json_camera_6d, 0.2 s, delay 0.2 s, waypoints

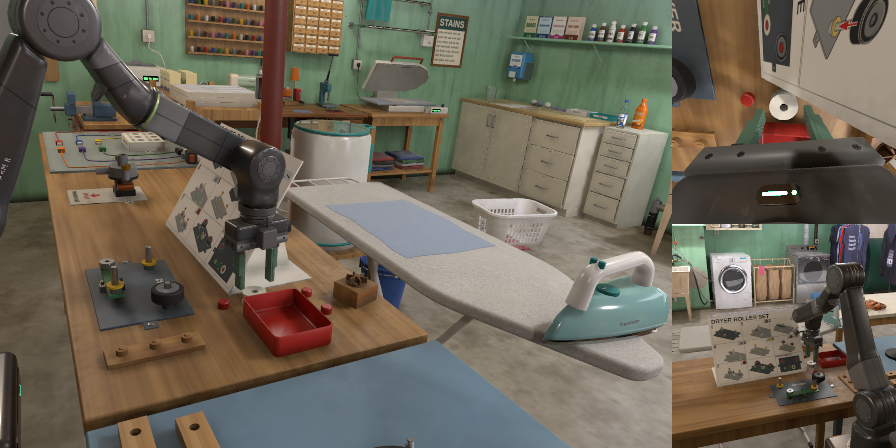R -155 104 1002, -8 94 34, 76 -16 63, 56. Base. Camera 501, 9 -94 -34
{"arm": {"position": [-0.155, 0.104, 1.002], "rotation": [-0.646, -0.308, 0.699, 0.759, -0.159, 0.631], "gripper": 0.056}, "base": [0.000, 0.000, 0.000]}

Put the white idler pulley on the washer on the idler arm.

{"arm": {"position": [-0.157, 0.128, 1.011], "rotation": [-0.652, -0.312, 0.691, 0.753, -0.157, 0.639], "gripper": 0.056}, "base": [0.000, 0.000, 0.000]}
